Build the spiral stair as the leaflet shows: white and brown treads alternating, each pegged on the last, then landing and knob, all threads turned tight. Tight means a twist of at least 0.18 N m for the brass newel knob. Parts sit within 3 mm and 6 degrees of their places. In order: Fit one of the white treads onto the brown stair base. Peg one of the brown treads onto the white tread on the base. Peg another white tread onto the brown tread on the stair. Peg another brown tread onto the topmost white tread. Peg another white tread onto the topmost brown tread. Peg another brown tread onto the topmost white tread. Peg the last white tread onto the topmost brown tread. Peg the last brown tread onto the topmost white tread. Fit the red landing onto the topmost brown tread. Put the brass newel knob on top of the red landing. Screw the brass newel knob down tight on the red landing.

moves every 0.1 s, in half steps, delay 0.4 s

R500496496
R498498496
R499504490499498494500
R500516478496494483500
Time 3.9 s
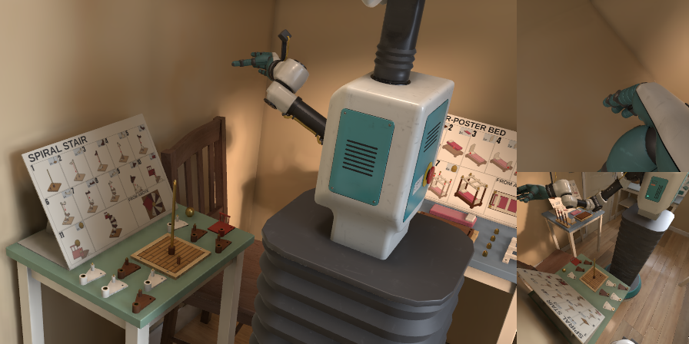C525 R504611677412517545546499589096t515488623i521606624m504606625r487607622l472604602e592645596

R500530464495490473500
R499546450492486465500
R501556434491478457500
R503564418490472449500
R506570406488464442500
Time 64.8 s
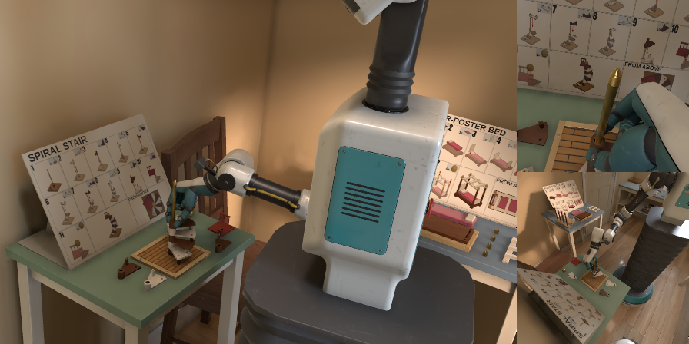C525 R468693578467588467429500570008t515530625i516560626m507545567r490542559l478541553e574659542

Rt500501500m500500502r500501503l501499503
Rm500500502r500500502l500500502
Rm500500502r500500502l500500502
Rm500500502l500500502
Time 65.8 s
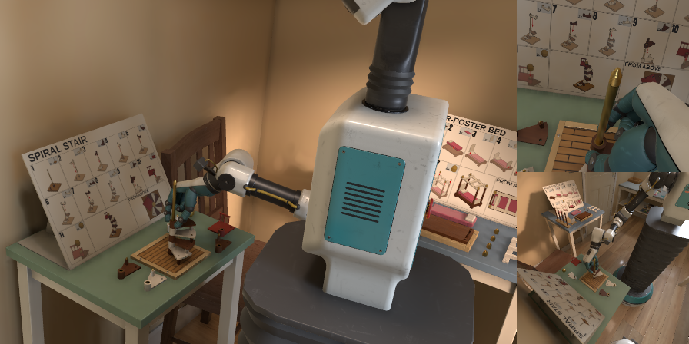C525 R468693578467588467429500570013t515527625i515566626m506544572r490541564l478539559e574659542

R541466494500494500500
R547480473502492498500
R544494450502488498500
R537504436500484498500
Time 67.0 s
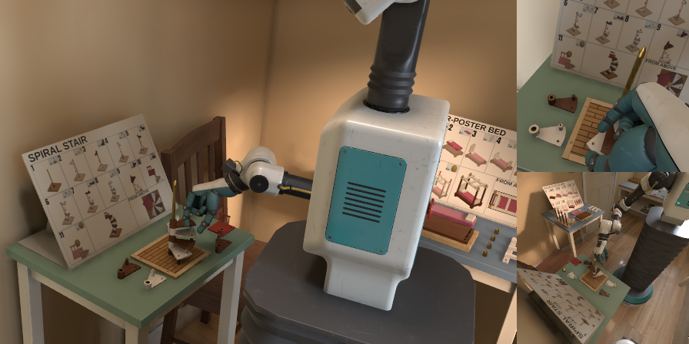C525 R480688560476589462415499553013t515527625i515567626m506543574r490540566l479539559e586658540

R455532487502482500500
R475524493502492500500
R489514495
R498504496500500500500
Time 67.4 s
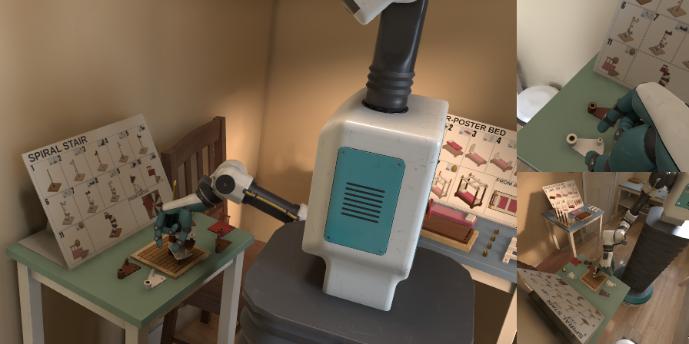C525 R467694549485590460406500535013t515527625i515567626m506543574r490540566l479539559e569665528

hold
hold
hold
hold
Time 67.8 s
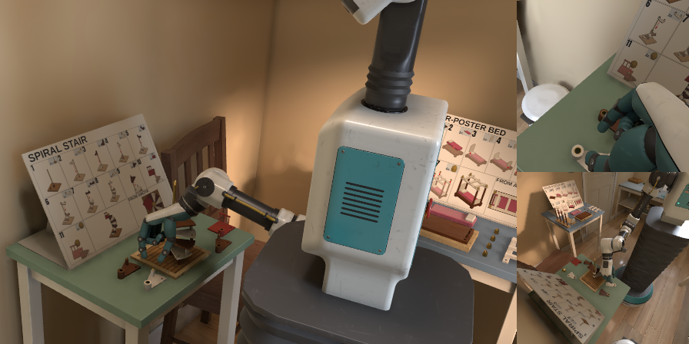C525 R460700547488591459404500527013t515527625i515567626m506543574r490540566l479539559e560666525

hold
R500498498
hold
R500498500
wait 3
R497510490
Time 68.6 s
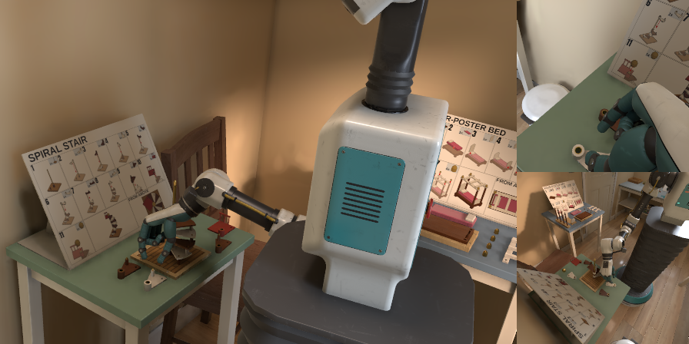C525 R460700547488590459404500527013t515527625i515567626m506543574r490540566l479539559e561666525

R496524481500498498500
R495540475
R493546473502498500500
R494546479
R497538488
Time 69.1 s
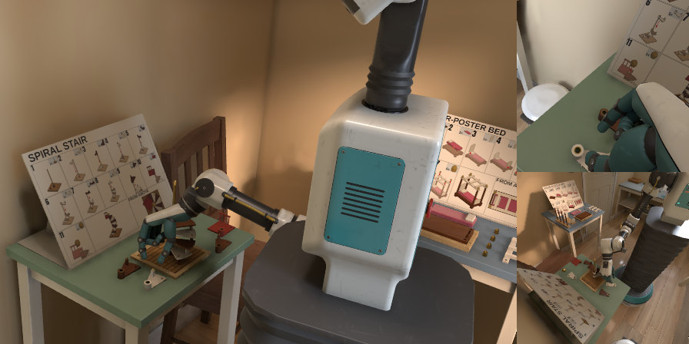C525 R460702546488590459404500527013t515527625i515567626m506543574r490540566l479539559e560667524

R499528494500500500500
R500518496
R500508498
hold
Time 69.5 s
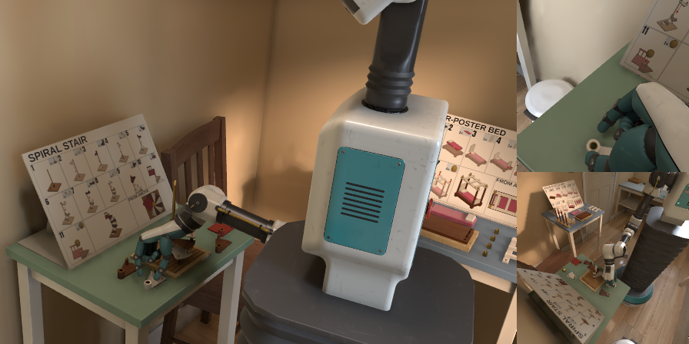C525 R459711542489591459403500526013t515527625i515567626m506543574r490540566l479539559e558668518

hold
R500496498t500506500i501494500
hold
Ri500493500
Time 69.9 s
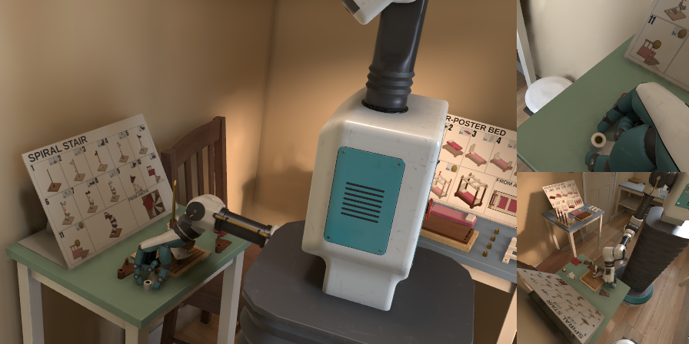C525 R459715541489591459403500526013t515527625i515567626m506543574r490540566l479539559e558668518

Rt500505500i500493500
Rt500501499i500497499
Rt500506498i501494498m500500499r500500499l500500499
Rt500507498m500500497r500500497l501500497
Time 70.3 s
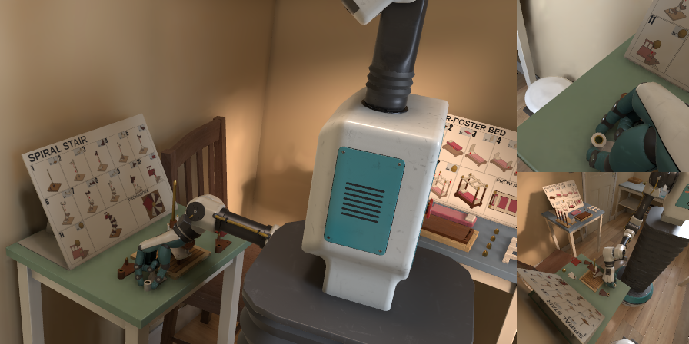C525 R459715541489591459403500526006t515532625i516562626m506543574r490540566l479539559e558668518

Rt500508498i501494498
Rm500500497r500500497l501501497
Rt501506498m500500497r500500497
Rm500500497l500501498
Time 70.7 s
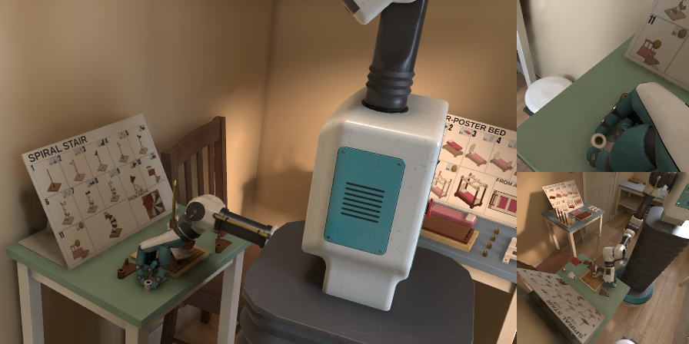C525 R459715541489591459403500526005t515532624i516560626m506543574r490540565l478539559e558668518

hold
R500486498m500500497r500501498
R500464498
R504440500
R511422505
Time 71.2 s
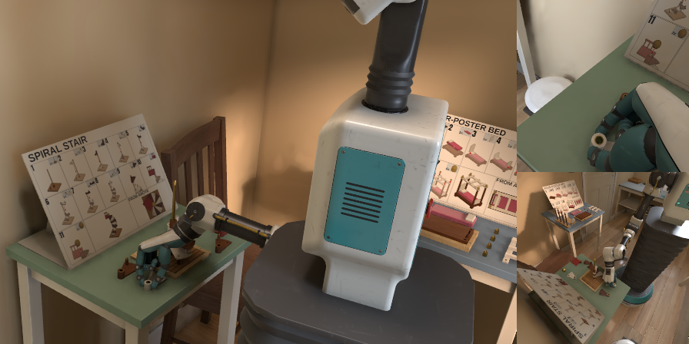C525 R459715541489591459403500526004t515532624i516560626m506544569r490540561l479540555e558668518

R521410510498502500500
R532404516498504500500
R540404520500506500500
R543404527500506500500
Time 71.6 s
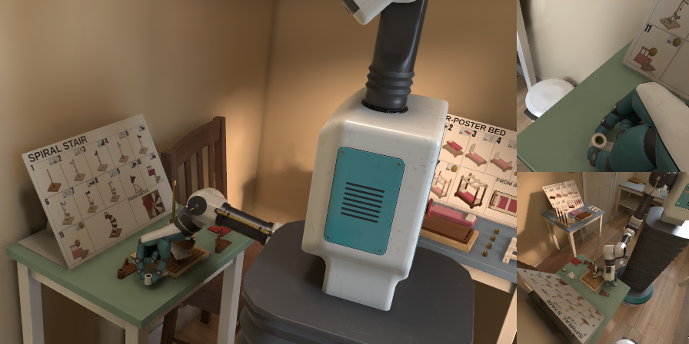C525 R459709542489591459403500526004t515532624i516560626m506544566r490541559l479540554e559668519

R542406535
R539410545498502500500
R532412554
R522418561
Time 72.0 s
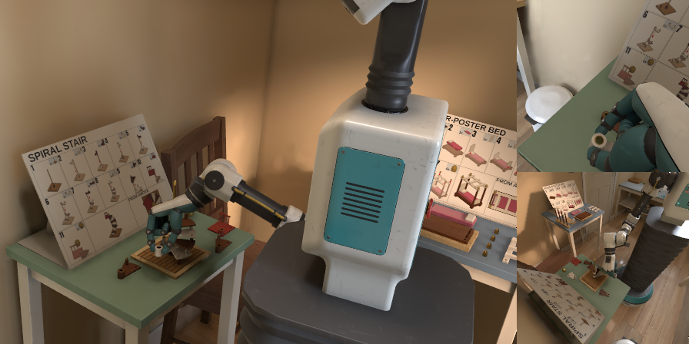C525 R466687546487591460404500529004t515532624i516560626m506544566r490541559l479540554e569664531

R511424570
R501432579500498500500
R493442582500496500500
R487456579500496500500
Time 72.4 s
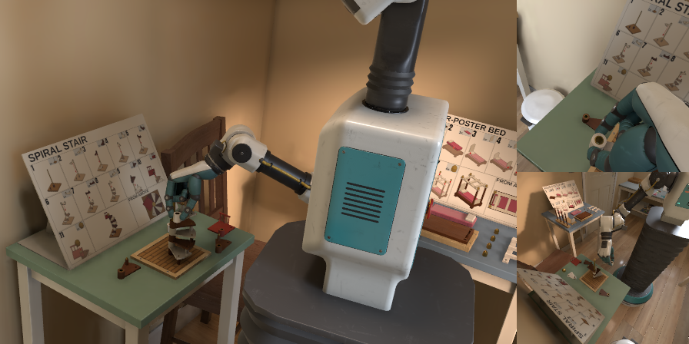C525 R474671555487590459405500531004t515532624i516560626m506544566r490541559l479540554e578653551

R482472568
R482486554502496500500
R480496532
R481502510
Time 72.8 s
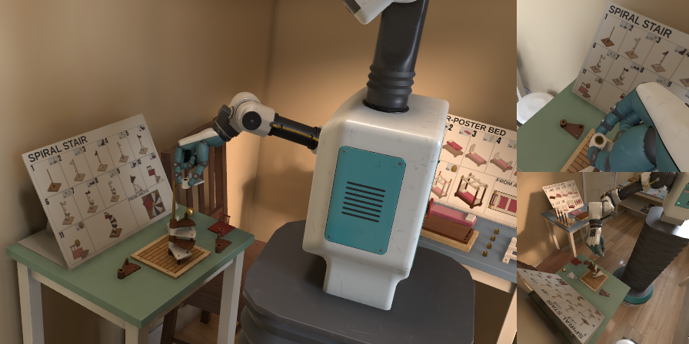C525 R475658571488590459404500529004t515532624i516560626m506544566r490541559l479540554e583630571

R486504496
hold
hold
R500496498
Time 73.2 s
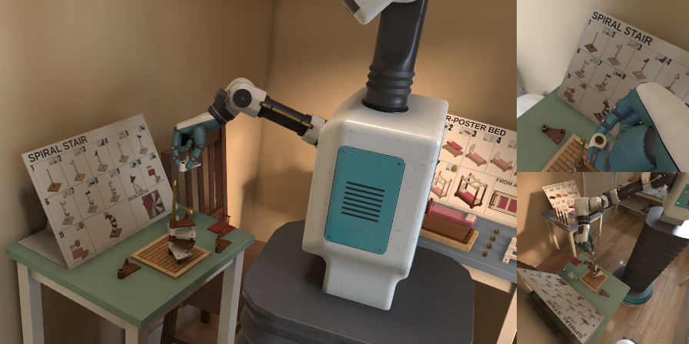C525 R471654583489590459404500527004t515532624i516560626m506544566r490541559l479540554e573632572

hold
R498498496500498500500
R495502487
R492504479500498500500
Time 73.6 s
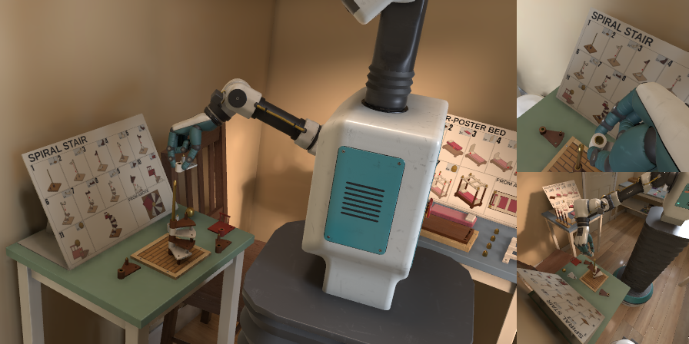C525 R470655583489591459404500527004t515532624i516560626m506544566r490541559l479540554e572633571

R493508475
R494512477500498500500
R498520486
R499524492
R500534496
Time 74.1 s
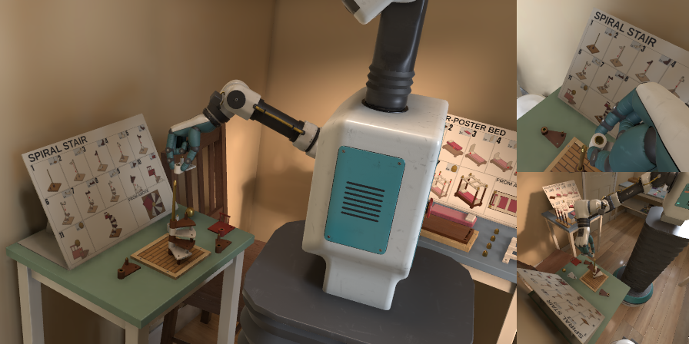C525 R468656580489590459403500526004t515532624i516560626m506544566r490541559l479540554e570636569

R500544498
R500564498
R498580498
R498580496500498500500
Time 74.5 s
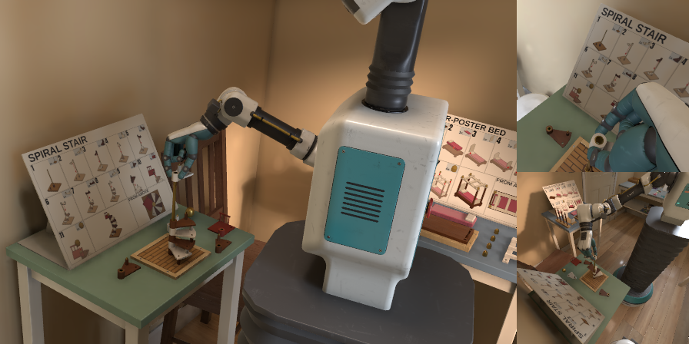C525 R468660578489590459403500525004t515532624i516560626m506544566r490541559l479540554e570639567

R500568498
R500548498
R500530498
R500512498
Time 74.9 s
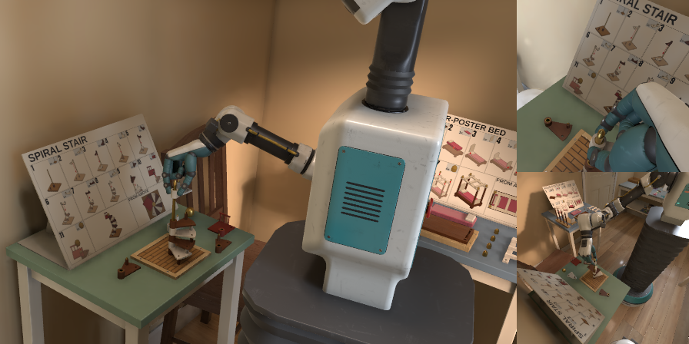C525 R468676578490590458403500525004t515532624i516560626m506544566r490541559l479540554e569647560

hold
hold
R500496496
hold
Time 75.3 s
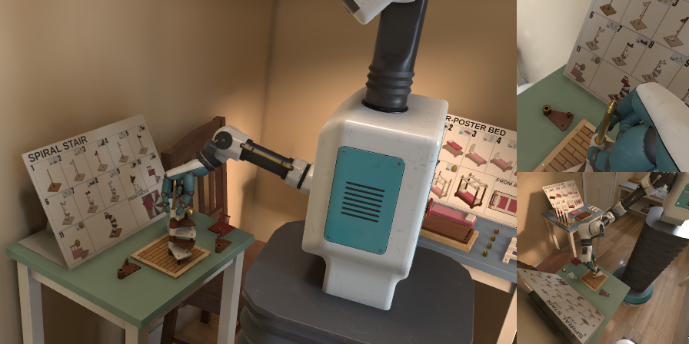C525 R468685578490590458403500524004t515532624i516560626m506544566r490541559l479540554e568650556

hold
R500498498500498500500
R500500498
R500502498
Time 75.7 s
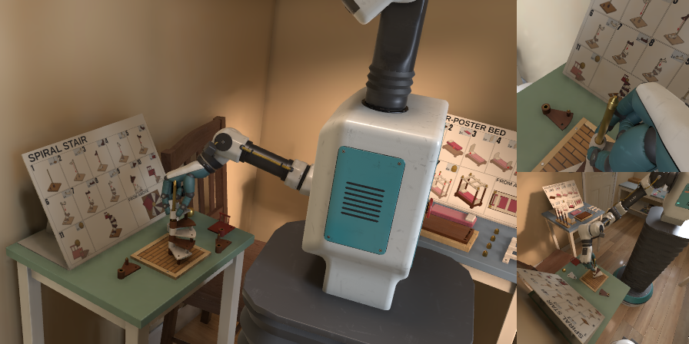C525 R468686578490590458403500524004t515532624i516560626m506544566r490541559l479540554e568650556

R500504498
R500506498
R500506498
R500504498
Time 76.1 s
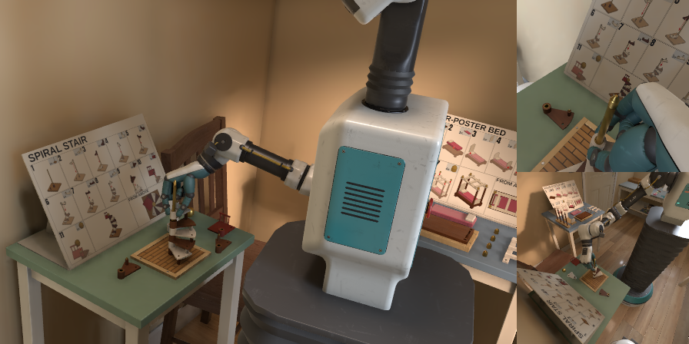C525 R468686578490590458403500523004t515532624i516560626m506544566r490541559l479540554e568650556

R500502498
hold
hold
Rt500505499i501495499r500501500
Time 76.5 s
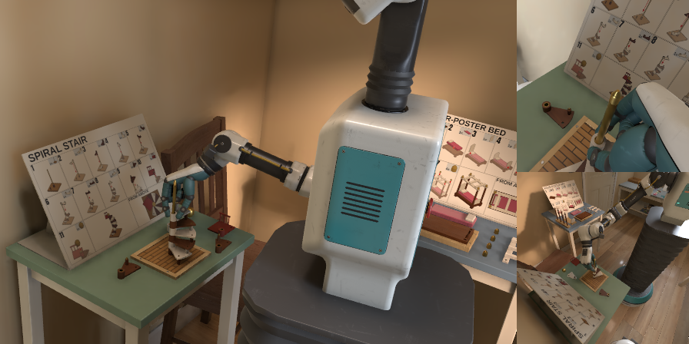C525 R468688578490590458403500523004t515532624i516560626m506544566r490541559l479540554e567650556

Rt500502500i500498500
Rt500499500i500501500r500499500
Rt500497500i499503500r500499500
Rt500496500i499504500
hold
Rt500499500i500503500m500500502r500500502l500500502
